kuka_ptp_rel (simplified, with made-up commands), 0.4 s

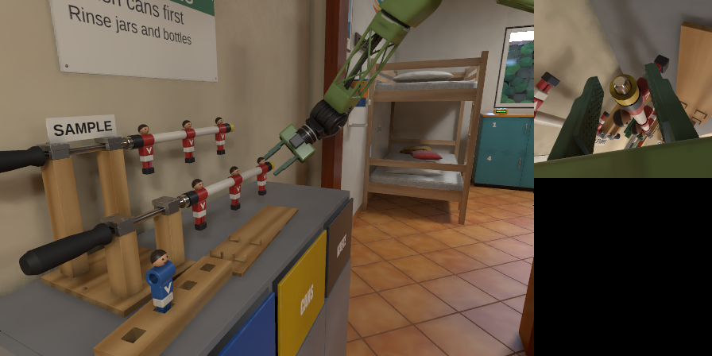R joints 15 59 84 89 43 -13, 1099 -115 1019, 59 54 -60, -71 0 -70, 45. Torso joints 812. Camera 663 736 1220, 45 -86 -24, -89 -46 -1

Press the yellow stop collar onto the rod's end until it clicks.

PTP_REL {A1 2.06, A2 -2.30, A3 2.66, A4 -1.61, A5 1.44, A6 -0.64}
GRIP(65.1)
